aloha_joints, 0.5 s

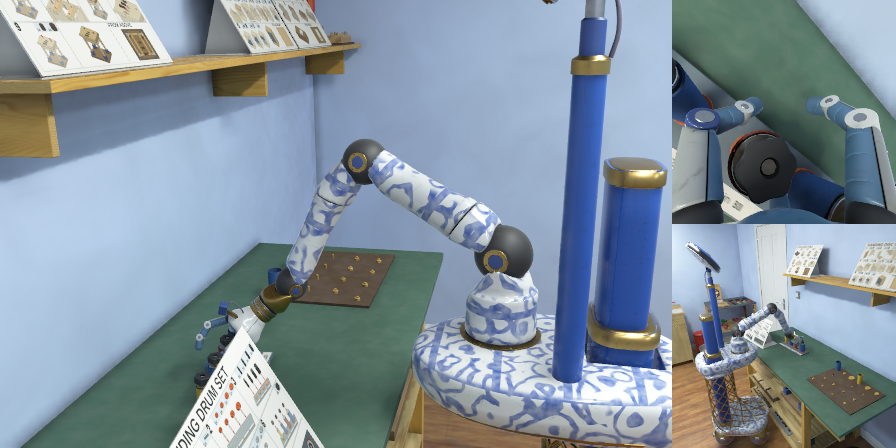R joints 14 55 11 101 -46 -26 105, 693 35 67, 70 33 -64, 40 -91 -3, 55, tips 0 -35 147, 30 18 146, -36 6 145. Torso joints 532. Base. Camera 43 1273 772, 26 -92 -28, -96 -26 -3
[0.251, 0.963, 0.191, 1.770, -0.801, -0.456, 1.840, 0.39, 0.000, -0.035, 0.147, 0.030, 0.018, 0.146, -0.036, 0.006, 0.145, 0.532, 0.000, 0.000, 0.000]

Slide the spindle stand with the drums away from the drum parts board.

[0.272, 0.937, 0.218, 1.769, -0.832, -0.420, 1.871, 0.39, 0.000, -0.035, 0.147, 0.030, 0.017, 0.146, -0.034, 0.014, 0.147, 0.532, 0.000, 0.000, 0.000]
